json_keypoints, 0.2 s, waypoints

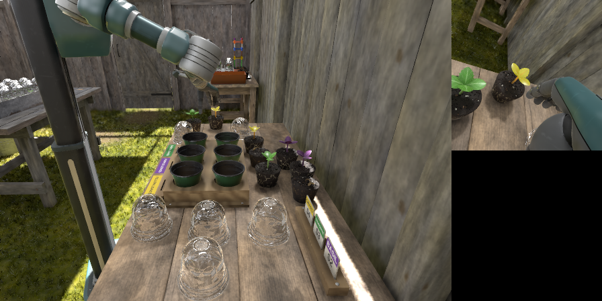R 460 105 153, 5 7 -100, 70 71 8, 96, tips 15 -10 124, 22 103 125, 4 103 126, -13 104 122, -28 101 104. Base. Camera 153 -1007 470, 31 85 -43, 94 -34 -1
{"arm": {"points": [454.5, 96.9, 272.7, 419.3, 64.2, 148.4, 500.5, 146.5, 157.9], "thumb": [15.1, -9.9, 123.8], "index": [21.6, 103.3, 124.9], "middle": [3.5, 103.3, 125.5], "ring": [-12.7, 104.0, 122.1], "little": [-27.5, 101.1, 104.1]}, "base": [0.0, 0.0, 0.000]}

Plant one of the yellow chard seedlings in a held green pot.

{"arm": {"points": [490.0, 148.6, 274.5, 452.5, 113.5, 151.6, 533.8, 195.9, 157.9], "thumb": [15.2, -9.9, 123.9], "index": [21.5, 103.2, 124.9], "middle": [3.6, 103.5, 125.5], "ring": [-12.6, 104.2, 122.1], "little": [-27.8, 102.8, 103.6]}}
